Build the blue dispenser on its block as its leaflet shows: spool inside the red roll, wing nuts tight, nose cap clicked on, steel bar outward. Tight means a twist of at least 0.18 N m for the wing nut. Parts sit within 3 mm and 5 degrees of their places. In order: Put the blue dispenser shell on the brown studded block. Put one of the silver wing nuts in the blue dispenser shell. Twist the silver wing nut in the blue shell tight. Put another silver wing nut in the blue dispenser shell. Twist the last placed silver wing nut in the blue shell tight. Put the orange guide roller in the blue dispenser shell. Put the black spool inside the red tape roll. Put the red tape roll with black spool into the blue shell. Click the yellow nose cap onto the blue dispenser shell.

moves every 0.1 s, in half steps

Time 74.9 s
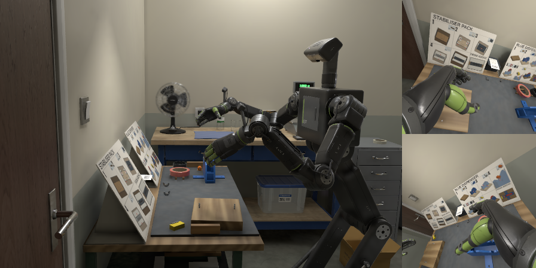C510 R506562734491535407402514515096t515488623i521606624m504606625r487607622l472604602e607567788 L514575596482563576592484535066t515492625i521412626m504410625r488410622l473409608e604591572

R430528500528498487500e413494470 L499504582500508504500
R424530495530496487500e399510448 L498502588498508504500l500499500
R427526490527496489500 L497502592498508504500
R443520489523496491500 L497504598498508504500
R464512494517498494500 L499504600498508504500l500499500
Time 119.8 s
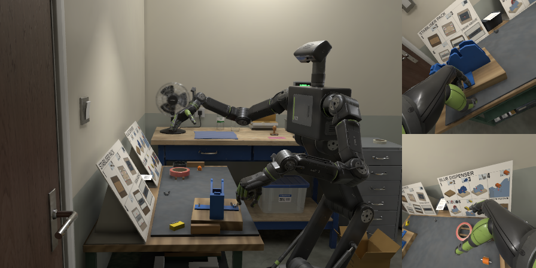C510 R476571744514560421402522500096t515488623i521606624m504606625r487607622l472604602e563564801 L541618580483598511598517503019t515478624i516432625m506456574r490460566l479461559e645591593

L492500471i499501500
L482500476i499498500
L474498490i499495500
L472498502i499493501
L476498512i499495500
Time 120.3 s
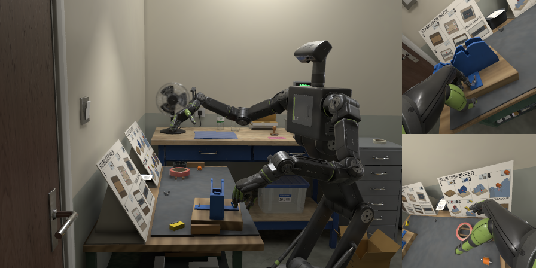C510 R475571743514560421402522500096t515488623i521606624m504606625r487607622l472604602e563564801 L536619576483598511598517504020t515478624i515431625m506456574r490460566l479461559e639590592

L482498520
L493498525i500499500
L502498528
L511498526
L521498523
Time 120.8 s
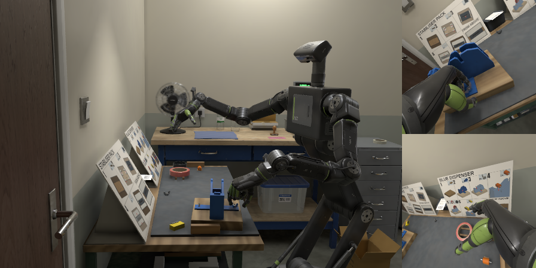C510 R475571744514560421402522500096t515488623i521606624m504606625r487607622l472604602e563564801 L534619582482598510598517504022t515478624i514427625m506456574r490460566l479461559e638591594

L527500514
L532498503
L530498490i501505500
L524498480
L516500473i501506499
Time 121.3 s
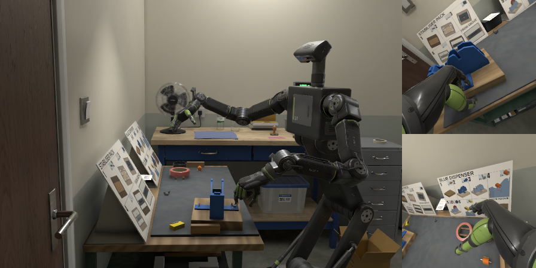C510 R476571744514560421402522500096t515488623i521606624m504606625r487607622l472604602e563564801 L540619582482598511598517503022t515478624i516426626m506456574r490460566l479461559e645592593

L506500466i500505499
L493498467
L482498474i499501500
L475498485
L472498496i498497500
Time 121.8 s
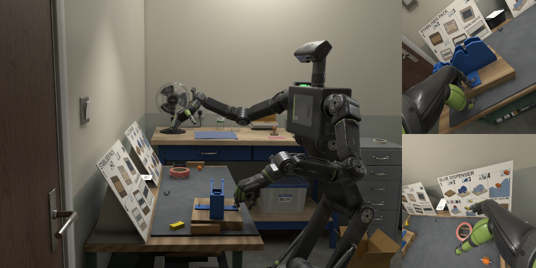C510 R476571744514560421402522500096t515488623i521606624m504606625r487607622l472604602e563564801 L538619576483598511598517503018t515478624i516434625m506456574r490460566l479461559e641590592

L475498507i498495500
L480498519i498494501
L488498526i499493501
L499498531
L512498531
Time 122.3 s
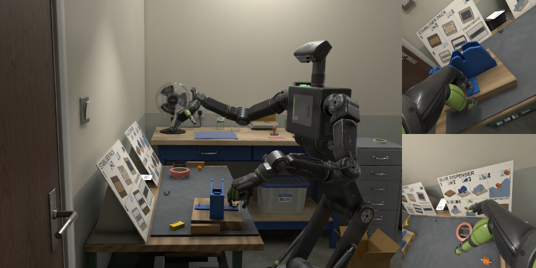C510 R475571743514560421402522500096t515488623i521606624m504606625r487607622l472604602e563564801 L533619580482598510598517504021t515478624i514427625m506456574r490460566l479461559e637591593

L522498525e518512509
L521498514i501501500
L512498508i502503500
Li502505500
Li501506500
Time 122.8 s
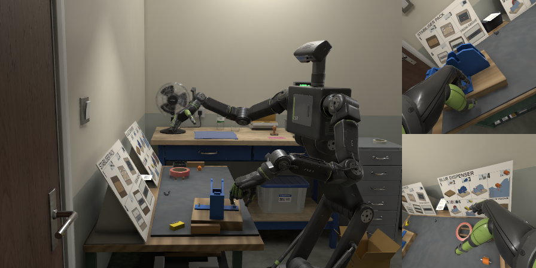C510 R476571744514560421402522500096t515488623i521606624m504606625r487607622l472604602e563564801 L536619584482598510598517504024t515478624i515423626m506456574r490460566l479461559e641593595

Li501507500
hold
Li500506499
L506500500i500506499
L511500499498502499500i500506499
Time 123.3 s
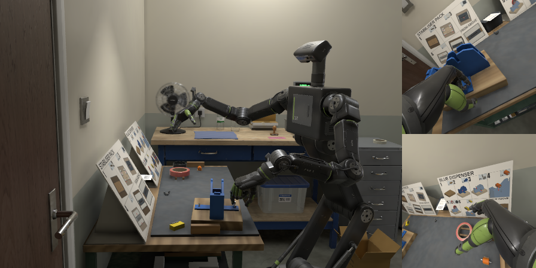C510 R475571744514560421402522500096t515488623i521606624m504606625r487607622l472604602e563564801 L536619584482598511598517504022t515478624i515427626m506456574r490460566l479461559e641593595

L513498498
L515498498
L514498496i500505499
L512498493i500505499
L510498493
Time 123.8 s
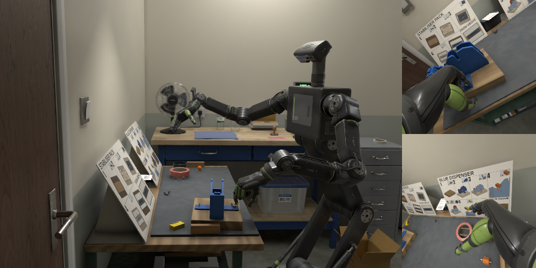C510 R476571744514560421402522500096t515488623i521606624m504606625r487607622l472604602e563564801 L539619583483598510599517503021t515478624i515429625m506456574r490460566l479461559e643592594

L510498493
L509498492
L507498490
L507498490i500501500
L507498490i499500500
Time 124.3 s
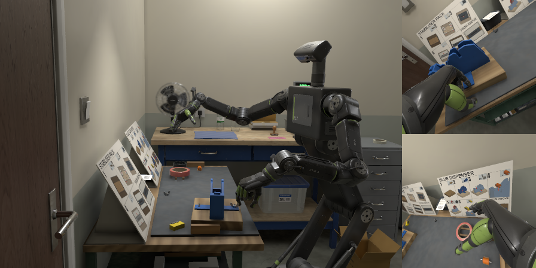C510 R476571744514560421402522500096t515488623i521606624m504606625r487607622l472604602e563564801 L541619581483598510599517502019t515478624i516431625m506456574r490460566l479461559e645592593

L505498489i499499500
L503498488i499498500
L501498488
L499498489i499497500
L499498489
